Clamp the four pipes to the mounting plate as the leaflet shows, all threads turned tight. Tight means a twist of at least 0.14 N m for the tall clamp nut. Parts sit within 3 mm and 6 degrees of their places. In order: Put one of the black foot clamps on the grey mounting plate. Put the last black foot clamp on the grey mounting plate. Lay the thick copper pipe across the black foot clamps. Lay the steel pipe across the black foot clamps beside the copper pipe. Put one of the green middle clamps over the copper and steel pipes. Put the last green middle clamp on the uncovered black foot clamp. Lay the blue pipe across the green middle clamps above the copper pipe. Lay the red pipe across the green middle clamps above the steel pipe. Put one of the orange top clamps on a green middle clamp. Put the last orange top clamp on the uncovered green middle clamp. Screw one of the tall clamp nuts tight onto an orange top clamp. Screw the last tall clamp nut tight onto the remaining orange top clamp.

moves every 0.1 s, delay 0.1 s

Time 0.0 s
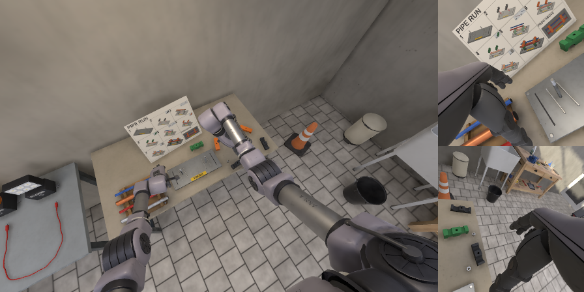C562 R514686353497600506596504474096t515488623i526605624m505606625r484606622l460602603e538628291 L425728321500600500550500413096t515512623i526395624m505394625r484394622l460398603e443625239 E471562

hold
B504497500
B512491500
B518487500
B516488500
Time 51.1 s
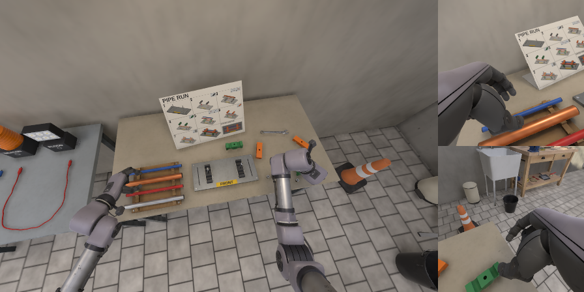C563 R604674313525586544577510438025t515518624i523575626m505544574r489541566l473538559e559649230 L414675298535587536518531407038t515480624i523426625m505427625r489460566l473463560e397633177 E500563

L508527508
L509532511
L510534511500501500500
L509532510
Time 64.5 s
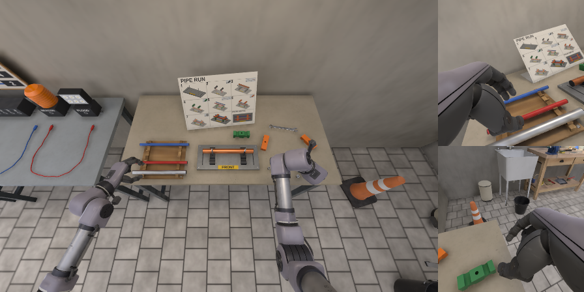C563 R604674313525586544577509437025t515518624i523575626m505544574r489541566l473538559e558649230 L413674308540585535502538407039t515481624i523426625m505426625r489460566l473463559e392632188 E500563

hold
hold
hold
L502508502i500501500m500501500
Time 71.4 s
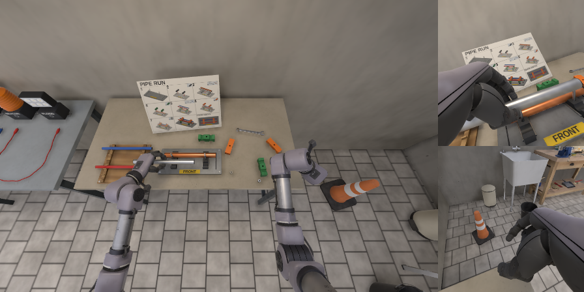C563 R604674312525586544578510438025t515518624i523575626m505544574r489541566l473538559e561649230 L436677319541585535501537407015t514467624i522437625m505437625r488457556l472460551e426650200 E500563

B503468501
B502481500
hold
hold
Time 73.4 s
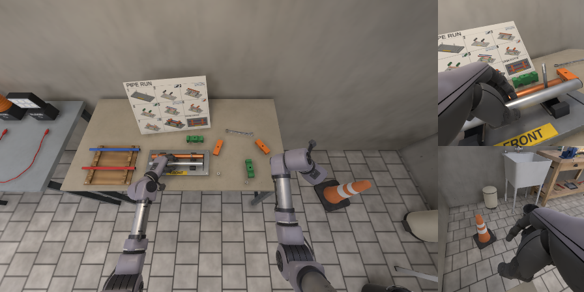C563 R604674312525586544578510438025t515518624i523575626m505544574r489541566l473538559e559649230 L444701326545583534501538407015t514467624i522437625m505437625r488457556l472460551e433652210 E500563

L500508500
hold
L499502500
hold
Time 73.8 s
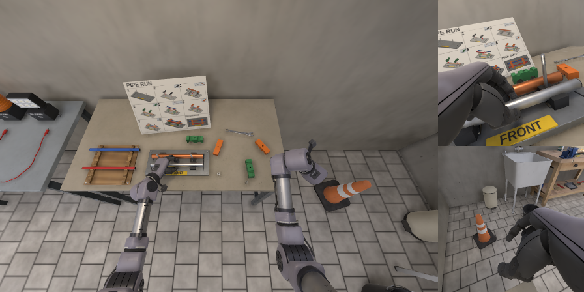C563 R604674313525586544578510438025t515518624i523575626m505544574r489541566l473538559e559649230 L444704326545583534501538407015t515467624i522437625m505437625r488457556l472460551e433652210 E500563

hold
L500499500
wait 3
L500500500t502484495i499507498m500508497
Lt500497500i500501500m500501500
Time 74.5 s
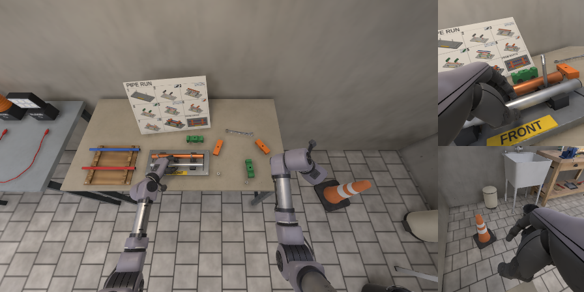C563 R604674313525586544578510438025t515518624i523575626m505544574r489541566l473538559e559649230 L444704326545583534501537407015t515467624i522437625m505437625r488457556l472460551e433652210 E500563

Lt500501500i500499500m500499500
L500501500
Lt500500499i500499500m500499500
Li500499500
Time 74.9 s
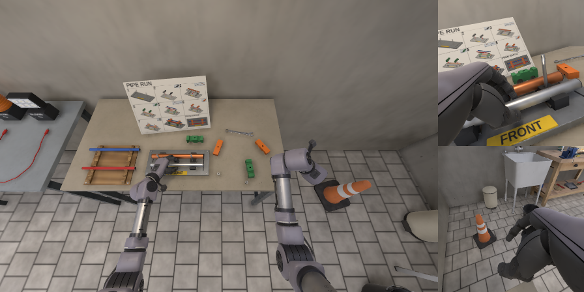C563 R604674313525586544578510438025t515518624i523575626m505544574r489541566l473538559e559649230 L444704326545583534501537407020t515470624i522435625m505435626r488457556l472460551e433652210 E500563

Lt500504500i500496500m500496500
Lt500509500i501492500m500494500r500502504l500501503
Lt500508500i501494500r500503506l500501504
Lt500504500i500498500m500498500r500502507l500501505
Li500501500r500501505l500501505
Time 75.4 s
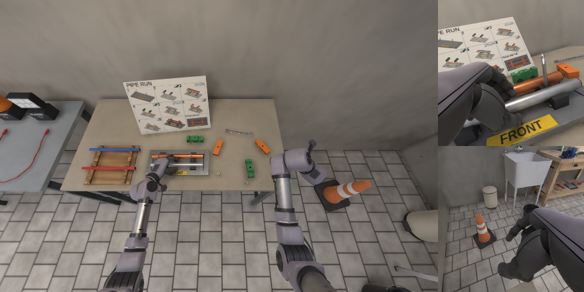C563 R604674313525586544578510438025t515518624i523575626m505544574r489541566l473538559e559649230 L444704326545583534501537407034t515478624i523428625m505429626r489460561l473461554e433652210 E500563

Lr500500504
R501500501500499500500 L500496500l500501503
R503500503500496500500 L500488500
R506500505500491500500 L499478499
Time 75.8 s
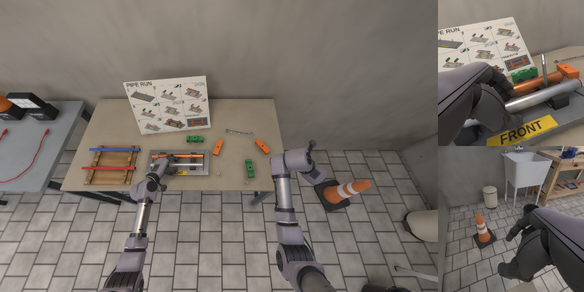C563 R604674313524586544578510438025t515518624i523575626m505544574r489541566l473538559e559649230 L444703326545583534501537407034t514478624i523429625m505429626r489460566l473462559e433652210 E500563

R510500507500486500500 L497465498
R513500509501484500500 L493457495
R514500510501482500500 L489454492
R514499511501481500500 L484459488
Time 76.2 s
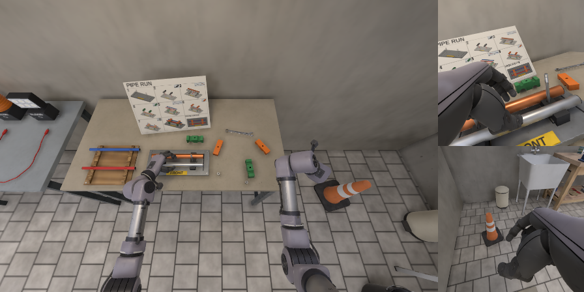C563 R608674316517586548587510452025t515518624i523575626m505544574r489541566l473538559e564650227 L443690325545583534501537407034t514478624i523429625m505429626r489460566l473463560e431652206 E500563

R514499510501481500500 L478469483
R515500511501481500500 L475478481
R514500511501482500500 L478486483
R516500511501481500500 L483491488
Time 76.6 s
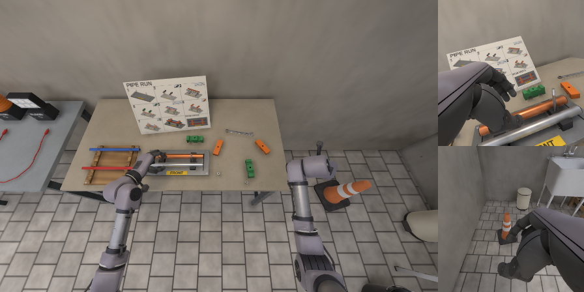C563 R614674321501586551598510480025t515518624i523575626m505544574r489541566l473538559e576649222 L433676318544583534501537407033t514478624i523429625m505429626r489460566l473463560e415647197 E500563

R516499511501481500500 L492496494
R516499512501481500500
R515500512500482500500
R515500512500481500500
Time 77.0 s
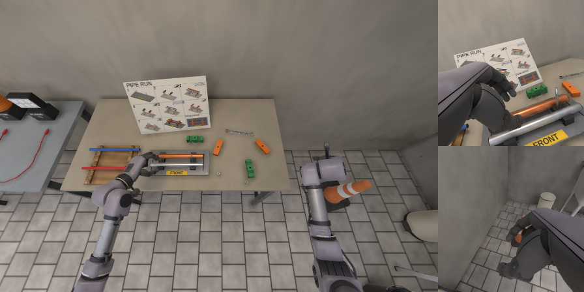C563 R619674326487585551599511507025t515518624i523575626m505544574r489541566l473538559e588646220 L430674315545583534501537407033t514478624i523429625m505429626r489460566l473463560e411645195 E500563

R515500512501481500500
R515500512501481500500
R515500512501481500500
R515499512501481500500
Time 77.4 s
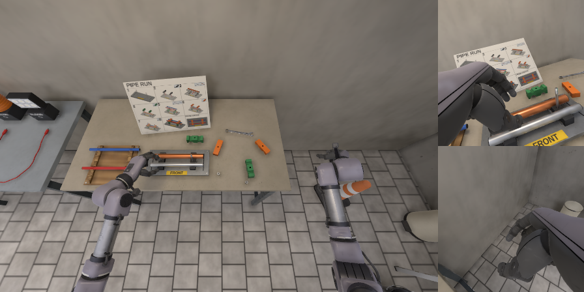C563 R625675331474585546594510533025t515518624i523575626m505544574r489541566l473538559e599641220 L430674315545583534501537407033t514478624i523429625m505429626r489460566l473463560e411645195 E500563

R515499512501481500500
R515500512501482500500
R515500513500481500500
R514499512500482500500
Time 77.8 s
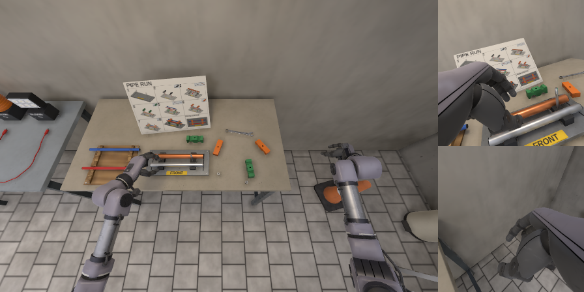C563 R629674335464585539583510554025t515518624i523575626m505544574r489541566l473538559e605636222 L430674315545583534501537407033t514478624i523429625m505429626r489460566l473463560e411645195 E500563

R513499511501483500500
R511500509501486500500
R509500508500489500500
R506499506500492500500
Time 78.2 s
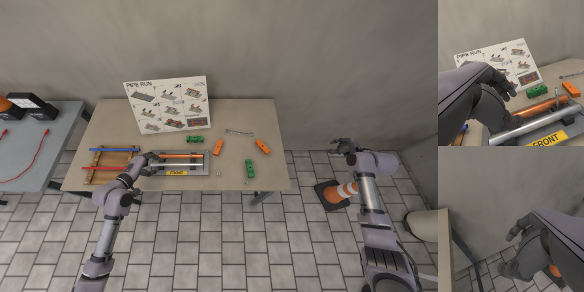C563 R635674339456584530568510573025t515518624i523575626m505544574r489541566l473538559e610630229 L430674315545583534501537407033t514478624i523429625m505429626r489460566l473463560e411645195 E500563

hold
hold
hold
hold
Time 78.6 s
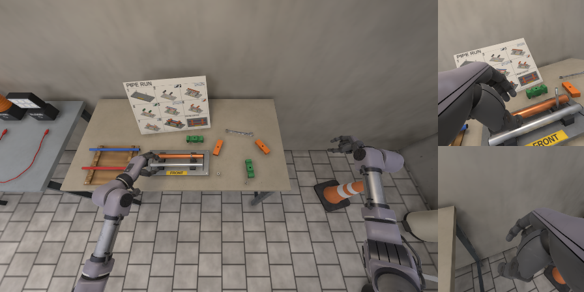C563 R636674341453584527563510577025t515518624i523575626m505544574r489541566l473538559e611628233 L430674315545583534501537407033t514478624i523429625m505429626r489460566l473463560e411645195 E500563

B500502502
B500509510
B499521523
R497501501 B498535538
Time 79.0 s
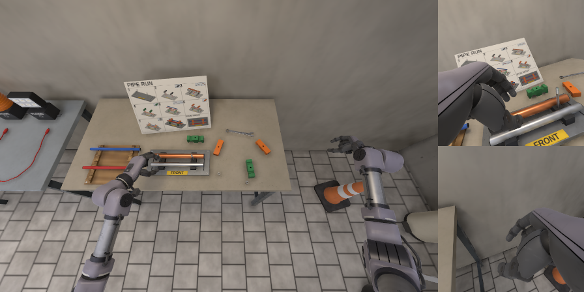C563 R636674341454584527563510577025t515518624i523575626m505544574r489541566l473538559e611629233 L431674315545583534501537407033t514478624i523429625m505429626r489460566l473463560e411645195 E500563

B496547551
B495556560
B494563568
R499501499 B494566573
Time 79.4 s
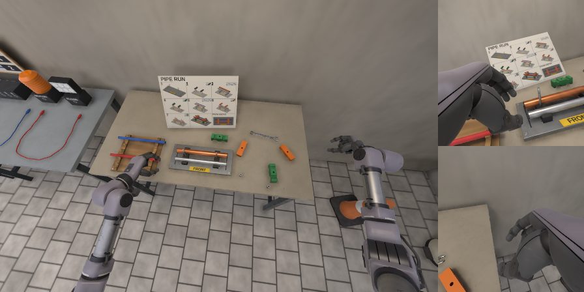C563 R636674341453584527563510577025t515518624i523575626m505544574r489541566l473538559e606629235 L430674315545583534501537407033t514478624i523429625m505429626r489460566l473463560e408645193 E500563

B494568575
B494565572
B494561567
B495554559
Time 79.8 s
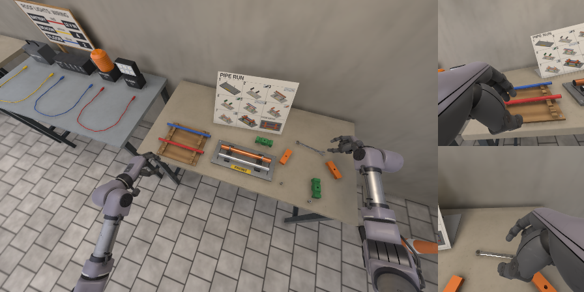C563 R636674341453584527563510577025t515518624i523575626m505544574r489541566l473538559e611629233 L430674315545583534501537407033t514478624i523429625m505429626r489460566l473463560e411645195 E500563

B496545549
B498534537
B499522525
B500510512
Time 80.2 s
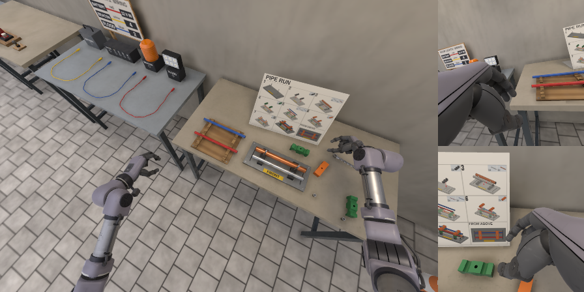C563 R636675341454584527563510577025t515518624i523575626m505544574r489541566l473538559e611629233 L430674315545583534501537407033t514478624i523429625m505429626r489460566l473463560e411645195 E500563

hold
hold
L500500500
hold
